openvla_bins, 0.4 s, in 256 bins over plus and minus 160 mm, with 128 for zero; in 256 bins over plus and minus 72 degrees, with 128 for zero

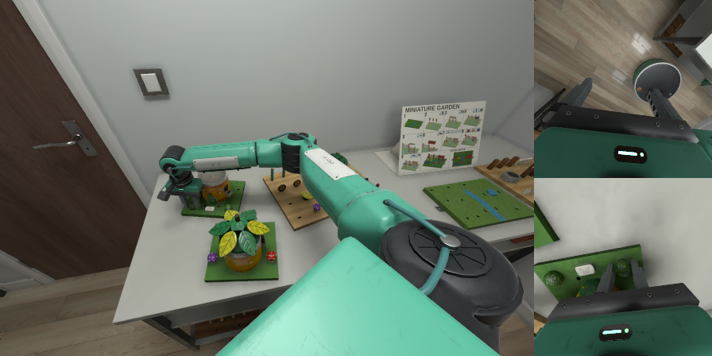R -280 101 735, 0 74 67, -100 -6 6, 30. L -584 313 80, 0 74 67, 79 -41 46, 110. Base. Head -38 42. Camera 600, 0 -74 -67

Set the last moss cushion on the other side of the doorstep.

128 127 127 128 128 128 104 128 128 128 128 128 128 255 128 128 128 128 128
